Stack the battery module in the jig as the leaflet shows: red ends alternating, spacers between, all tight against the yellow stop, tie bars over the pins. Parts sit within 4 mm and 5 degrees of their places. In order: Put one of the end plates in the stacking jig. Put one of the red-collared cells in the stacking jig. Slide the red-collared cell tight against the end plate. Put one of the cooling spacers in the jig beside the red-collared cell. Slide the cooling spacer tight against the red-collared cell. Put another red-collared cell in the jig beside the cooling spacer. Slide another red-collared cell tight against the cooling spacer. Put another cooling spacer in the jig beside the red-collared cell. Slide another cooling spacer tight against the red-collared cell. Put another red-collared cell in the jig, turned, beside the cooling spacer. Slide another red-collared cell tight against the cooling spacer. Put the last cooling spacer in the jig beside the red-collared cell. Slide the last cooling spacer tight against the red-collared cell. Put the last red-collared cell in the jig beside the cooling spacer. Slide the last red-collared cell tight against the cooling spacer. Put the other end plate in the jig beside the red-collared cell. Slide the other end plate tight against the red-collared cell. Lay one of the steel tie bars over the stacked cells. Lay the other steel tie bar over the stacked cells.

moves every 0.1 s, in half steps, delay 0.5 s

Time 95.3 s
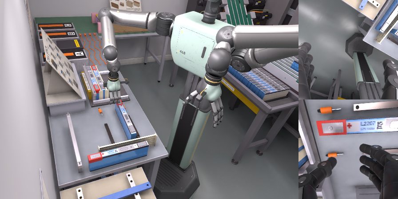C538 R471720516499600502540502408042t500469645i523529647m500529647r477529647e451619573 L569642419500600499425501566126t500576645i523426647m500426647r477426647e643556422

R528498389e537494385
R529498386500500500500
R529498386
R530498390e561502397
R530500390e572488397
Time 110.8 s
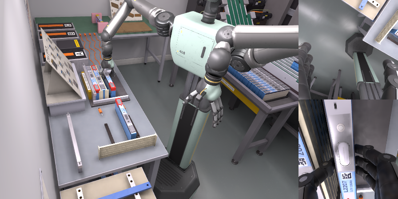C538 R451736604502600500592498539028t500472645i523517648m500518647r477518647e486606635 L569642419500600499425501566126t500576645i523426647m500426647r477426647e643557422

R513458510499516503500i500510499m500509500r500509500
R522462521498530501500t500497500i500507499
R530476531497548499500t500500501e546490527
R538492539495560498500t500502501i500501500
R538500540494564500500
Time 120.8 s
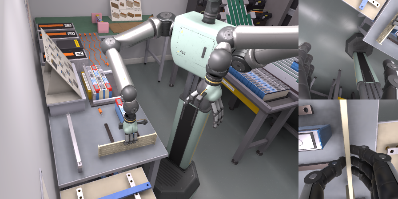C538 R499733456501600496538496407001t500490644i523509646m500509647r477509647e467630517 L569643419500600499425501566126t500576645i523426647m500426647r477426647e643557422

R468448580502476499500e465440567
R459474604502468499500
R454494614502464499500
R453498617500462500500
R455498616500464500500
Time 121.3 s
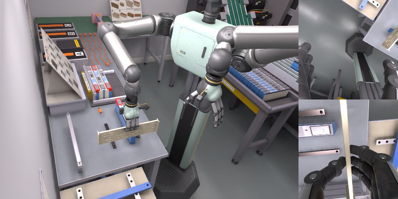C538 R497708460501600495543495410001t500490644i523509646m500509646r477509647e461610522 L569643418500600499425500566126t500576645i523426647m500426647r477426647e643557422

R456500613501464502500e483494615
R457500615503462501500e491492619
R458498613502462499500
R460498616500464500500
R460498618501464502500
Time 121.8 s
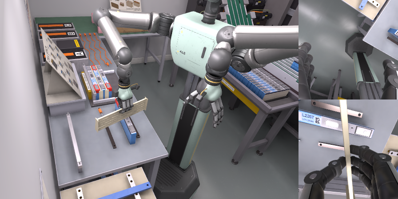C538 R486705490503600496569495428001t500490644i523509646m500509647r477509647e451606551 L569642419500600499425501566126t500576645i523426647m500426647r477426647e643557422

R463498619501464502500
R467498618502464499500
R470498616503464501500
R475498617501464502500
R477498616501466502500
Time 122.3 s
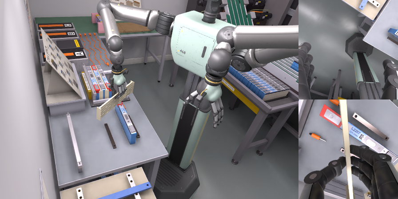C538 R474705521504600497590496456001t500490644i523509646m500509647r477509647e453607588 L569643419500600499425501566126t500576645i523426647m500426647r477426647e643556422

R477500618500466500500
R477500618502464499500e585500584
R477500618503464501500e578468567
R477498618501466502500e572444553 Le498500501
R475498617501466502500e563428537
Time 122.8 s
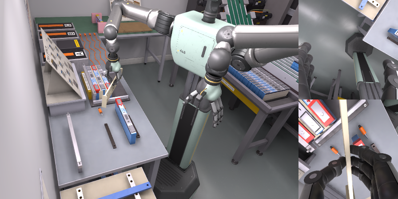C538 R466705553504600498599496487001t500490644i523509646m500509647r477509647e472615623 L568642419500600499425501566126t500576645i523426647m500426647r477426647e643556422

R477502616501466502500e553430523
R477510611501466502500
R480526597501472502500
R490556558500482500500
R498576527
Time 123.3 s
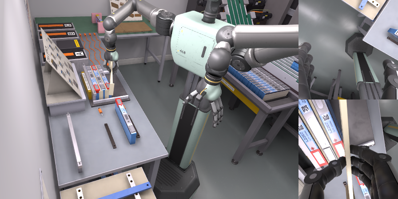C538 R460706586504600500598496520001t500490644i523509646m500509647r477509647e494606640 L568642419500600499425501566126t500576645i523426647m500426647r477426647e643556422

R500574506501498502500e471526488
R502558499
R506538498
R507520501
R505506502
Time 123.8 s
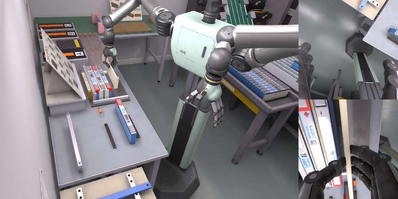C538 R455717606505600501592495539001t500490644i523509646m500509647r477509647e498601642 L569642419500600499425501566126t500576645i523426647m500426647r477426647e643557422

hold
hold
hold
hold
hold
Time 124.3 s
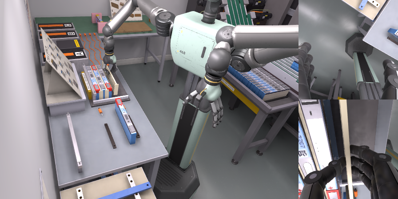C538 R455727606504600501592496540001t500490644i523509646m500509647r477509647e494604640 L569642419500600499425501566126t500576645i523426647m500426647r477426647e643557422

R505496496t500530481m500481490r500481490
hold
hold
hold
R507506501502498499500
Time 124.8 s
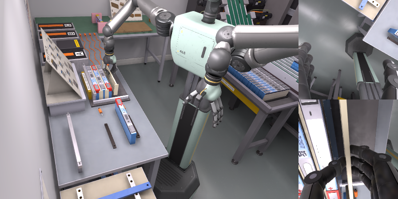C538 R455727606504600501592496539001t500490644i523509646m500509647r477509647e494604640 L568642419500600499425501566126t500576645i523426647m500426647r477426647e643557422

R512516504
R510522502
R507524501
R504524500500500500500
R503522501
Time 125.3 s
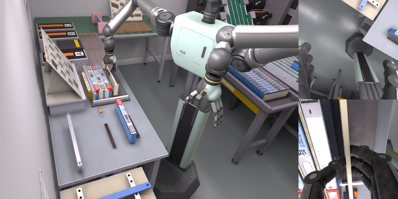C538 R456728606504600502592496540001t500490644i523509646m500509646r477508646e493605639 L568642419500600499425501566126t500576645i523426647m500426647r477426647e643557422

R503512501
hold
R504500500
hold
Rt500524487i500486494m500486493r500486493
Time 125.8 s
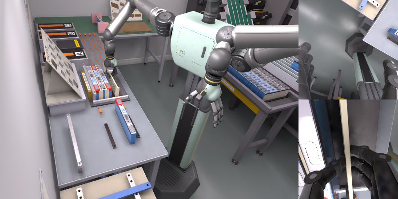C538 R456735606504600502591495540001t500490644i523509646m500509646r477508646e489607637 L568642419500600499425501566126t500576645i523426647m500426647r477426647e643557422

Rt500508496i500495498m500495498r500495498
Rt500499500i500501500m500501500r500501500
hold
R504502500499500503500i500501500m500501500r500501500
Rt500500499i500501500
R504496500t500498500i500503500m500503500r500503500
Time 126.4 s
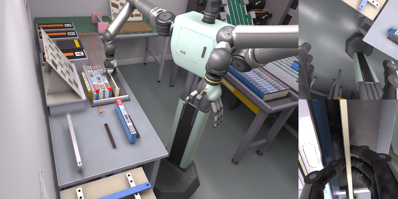C538 R456735606504600502591495540002t500489644i523509646m500509646r477509646e489607637 L569642419500600499425501566126t500576645i523426647m500426647r477426647e643557422

R504480500499500503500t500495500i500506500m500506500r500506500
R505464502498504505500t500494500i500505500
R513462510495520504500t500496500i500503500e542488524
R523470519494538502500m500501500e550490527
R528484525494552500500e549492525
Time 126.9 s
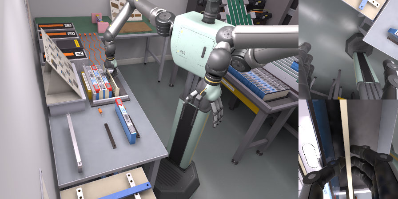C538 R456736606503600502591496540006t500487644i523511647m500511647r477511647e489606637 L568642419500600499425501566126t500576645i523426647m500426647r477426647e643557422

R532494530494560500500e548496521
R532500530494564500500e550498521
R534502529496564500500t500501500e549502519
R527506523494564500500e546510516
R520514518494562502500e538518513
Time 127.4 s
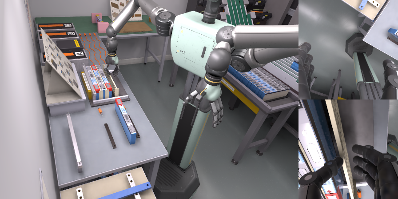C538 R460728609500600498598500522017t500482644i523516646m500516647r477516647e501603643 L569642419500600499425501566126t500576645i523426647m500426647r477426647e643556422

R510526509494564502500e526524511
R500534500495564504500e511534506
R495538498497564503500e510540504
R495540498497562503500e510542504
R495544498497558503500e507546501
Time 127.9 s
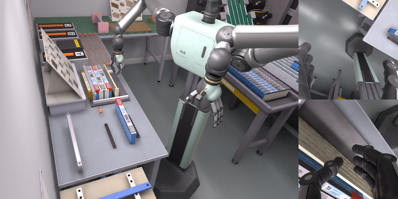C538 R467730616497600493593500463016t500482644i523516646m500516647r477516647e513605648 L569643419500600499425501566126t500576645i523426647m500426647r477426647e643557422

R491550495498550505500
R484548492500530504500
R478538490
R476522488
R476506488
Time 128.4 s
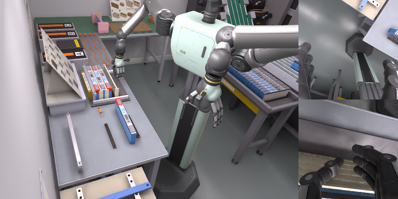C538 R466740616490599493556500417016t500482644i523516646m500516647r477516647e516615649 L568642419500600499425501566126t500576645i523426647m500426647r477426647e643556422

R477498486
R478496488
R478496488e484508494
R478498490
R487498495
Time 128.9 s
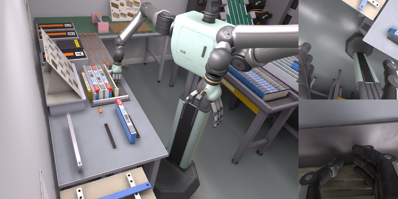C538 R460750613487599495540500408016t500482644i523516646m500516647r477516647e509623647 L568642419500600499425501566126t500576645i523426647m500426647r477426647e643556422

hold
hold
Rr500499500
R497496497t500497501i500502500m500502500r500501500
R510488502t500494501i500506500m500506500r500506500
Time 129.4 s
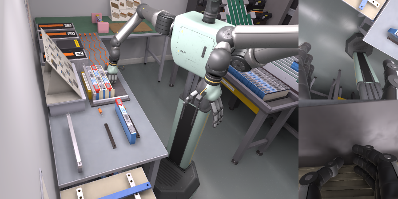C538 R455750611488599495540500408016t500482644i523516646m500516647r477516647e505624645 L569642419500600499425501566126t500576645i523426647m500426647r477426647e643556422

R523476508t500491500i500509500m500509500r500511500
R526446511500500496500t500489500i500511500m500511500r500515499
R521418509504500490500t500491500r500509500e522460512
R512400504505500487500r500504500e510462504
R506396493506498484500e499462503
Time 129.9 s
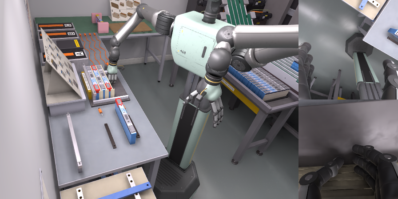C538 R455749611487599495540500408019t500481645i523518646m500518647r477518647e506623645 L568642419500600499425501566126t500576645i523426647m500426647r477426647e643557422

R514416462505484487500i500501500r500499500
R524442427505470491500
R533470402502460495500
R536488390501454497500e437506472
R539496386499452498500e427514465
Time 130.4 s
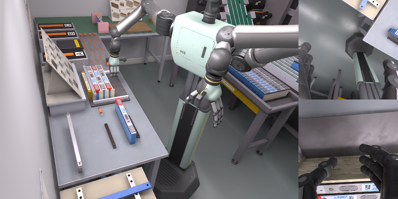C538 R459728612496600498541500409041t500470645i523528647m500529647r477530646e511614648 L569642419500600499425501566126t500576645i523426647m500426647r477426647e643557422

R540498388499452498500e417514456
R538498389499452498500
R538498389498452501500
R538498389498452501500
R540498388499452498500
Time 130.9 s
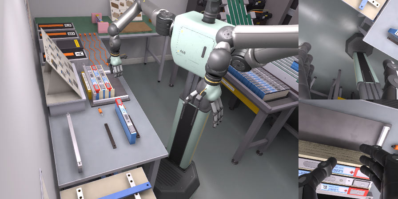C538 R466720586500600500571499429042t500469645i523529647m500529647r477529646e497613642 L568642419500600499425501566126t500576645i523426647m500426647r477426647e643557422

R538496387499452498500
R538498389499452498500
R540498388499454498500e426508358
R540498388500454500500e438504346
R536496390500452500500
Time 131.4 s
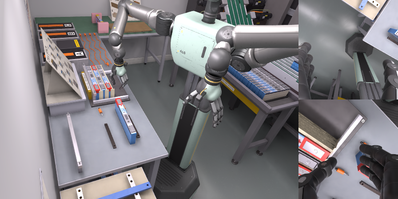C538 R476720556501600500595499468042t500469645i523529647m500529647r477529646e470616621 L568642419500600499425501566126t500576645i523426647m500426647r477426647e643557422

R536500390499452498500
R536508399499458498500
R530518416498464501500
R519528451498478501500
R508532482
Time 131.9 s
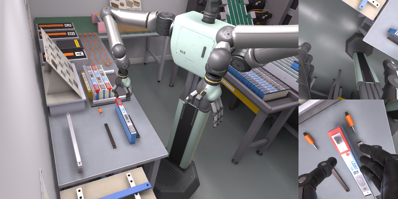C538 R485720525502600501599498512042t500469645i523529647m500529647r477529646e452618582 L568643419500600499425501566126t500576645i523426647m500426647r477426647e643556422

R500520500e501508493
R500506504500500500500e500496494
hold
hold
hold
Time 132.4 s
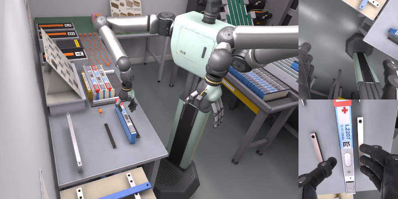C538 R491726506502600501593497538042t500469645i523529647m500529647r477529646e451623558 L569643418500600499425501566126t500576645i523426647m500426647r477426647e643556422

hold
R502500504
R502500506
hold
hold
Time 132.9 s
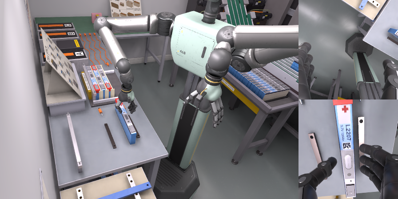C538 R491727506502600501593497538042t500469645i523529647m500529647r477529646e451623558 L569642419500600499425501566126t500576645i523426647m500426647r477426647e643557422

R501498502
hold
R500506500
R500522500
R501536502
R501540502
R501538502
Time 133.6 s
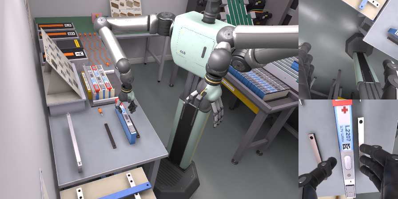C538 R491727506502600501593497538042t500469645i523529647m500529647r477529646e451623558 L569642419500600499425501566126t500576645i523426647m500426647r477426647e643557422

R500534500
R503524501
hold
hold
R501498502
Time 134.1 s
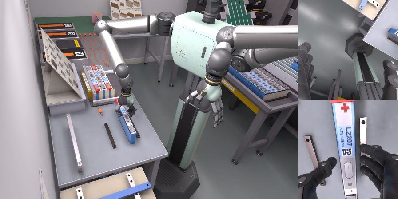C538 R490736506502600502593497538042t500469645i523529647m500529647r477529646e452628557 L569642419500600499425501566126t500576645i523426647m500426647r477426647e643557422

hold
Rt500504500i500497500m500496500r500497500
Rt500505500i500495500m500495500r500495500
Rt500505500m500495500
Rt500505500i500495500m500495500r500495500
Rt500505500i500495500m500495500r500495500
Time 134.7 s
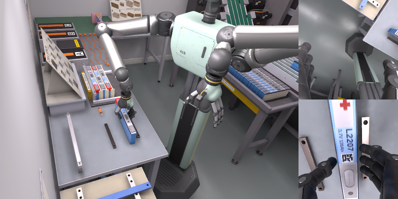C538 R490739506502600501593497538041t500469645i523529647m500529647r477529646e452630557 L569642419500600499425501566126t500576645i523426647m500426647r477426647e643557422

Rt500505500i500495500m500495500r500495500
Rt500500499i500499500m500499500r500495500
Rt500507498i500497499m500496499r500497499
Rt500521492i500490497m500489496r500491497
Rt500533484i500483494m500482493r500485494
R501496502t500535482i500481493m500481493r500482493
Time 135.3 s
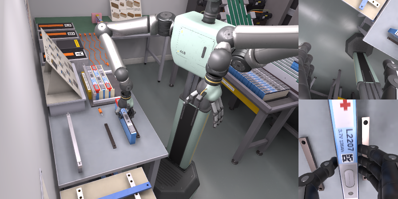C538 R490739506502600501593497538029t500475645i523522647m500522647r477522647e452630557 L569642419500600499425501566126t500576645i523426647m500426647r477426647e643557422

R501490502i500481493m500480493r500482493
R503484501
R503480501
R502474499
R502470499
R504472498
R504460500
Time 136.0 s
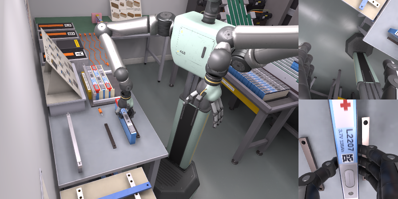C538 R490739506503600502593497538025t500478644i523521646m500521647r477521646e452630557 L568643419500600499425501566126t500576645i523426647m500426647r477426647e643557422

R502464499
R502476499
hold
hold
hold
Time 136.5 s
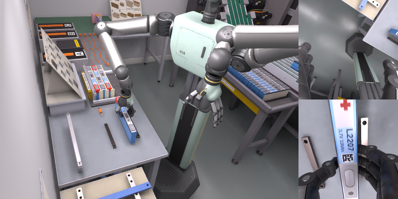C538 R490735507503600501593497538025t500478645i523521647m500521647r477521646e452628557 L568642419500600499425501566126t500576645i523426647m500426647r477426647e643557422

hold
hold
R504486500
hold
hold
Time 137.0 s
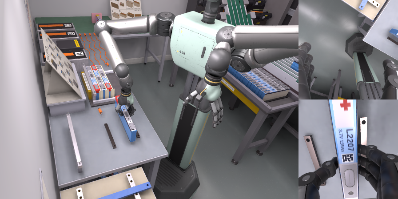C538 R490734506503600501593497538025t500478645i523521647m500521647r477521646e452627558 L568642419500600499425501566126t500576645i523426647m500426647r477426647e643557422

hold
R503476501
R503466503
R503452501
R503440501
R502424499498500501500e493454509
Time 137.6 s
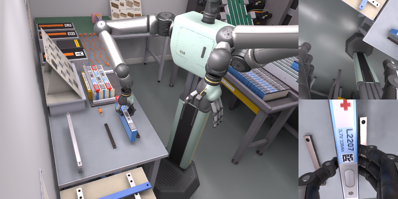C538 R490734506503600501593497538025t500478645i523521647m500521647r477521646e452627557 L568642419500600499425501566126t500576645i523426647m500426647r477426647e643557422

R503416501
R501414502e495452504 Le495500498
R502418504e498444501 Le493500499
R499430507e498440512
R494446516
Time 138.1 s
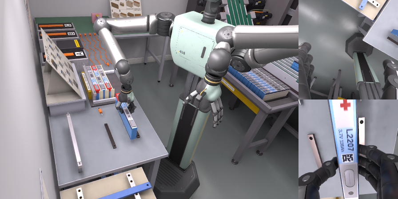C538 R490725506503600501593497538025t500478645i523521647m500521647r477521646e451621559 L568642419500600499425501566126t500576645i523426647m500426647r477426647e643557422

R487460525
R481468532500498500500
R476476540
R471484549
R464486558
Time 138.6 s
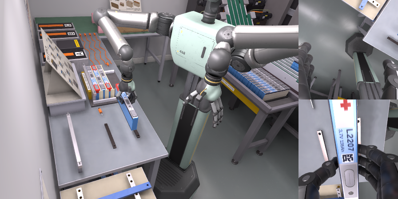C538 R490708507502600500593498538025t500478644i523521647m500521647r477521646e450609563 L568642419500600499425501566126t500576645i523426647m500426647r477426647e643556422

R459486567
R458486571
R459486573
R463486578501500502500
R472486583
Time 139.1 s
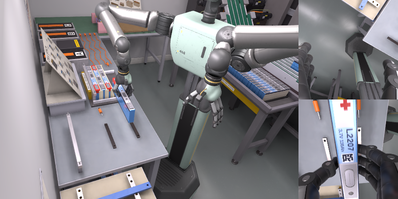C538 R483705518503600501592497539025t500478644i523521647m500521647r477521646e452609581 L568643419500600499425501566126t500576645i523426647m500426647r477426647e643556422

R478486594
R481486605
R484486613
R488488618e593502594
R488488618e595474582
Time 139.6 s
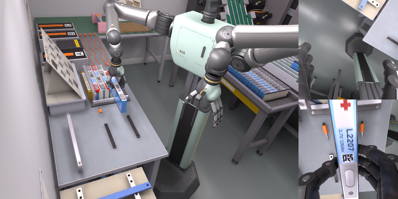C538 R471705538503600501592497539025t500478644i523521647m500521647r477521646e462613609 L568642419500600499425501566126t500576645i523426647m500426647r477426647e643556422

R488486618e589448563 Le494496500
R486486608500498500500e577430546
R489486598e564430530
R488486587e557448522
R492486575501500502500e548472517
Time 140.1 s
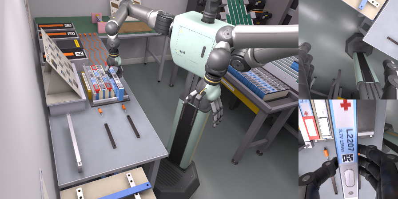C538 R466705568503600501592497539025t500478644i523521647m500521647r477521646e487614636 L568642419500600499425501566126t500576645i523426647m500426647r477426647e643557422

R496490562e538484514
R498494553e528492510
R499502539
R499510529
R501520517
